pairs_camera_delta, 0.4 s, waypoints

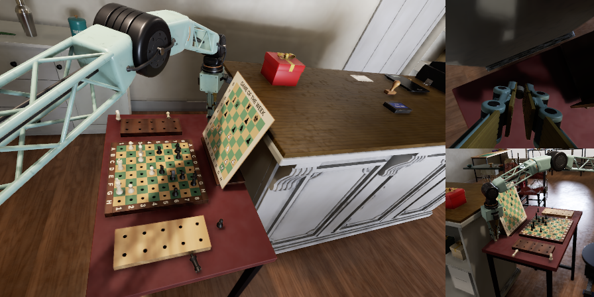R -55 -149 1095, -5 77 64, -23 61 -76, 11. Base. Camera 662, 19 -74 -65

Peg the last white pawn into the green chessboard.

position x=-2 y=-28 z=-41 rotation rx=+0.1 ry=+0.0 rz=+0.0 grip=-4
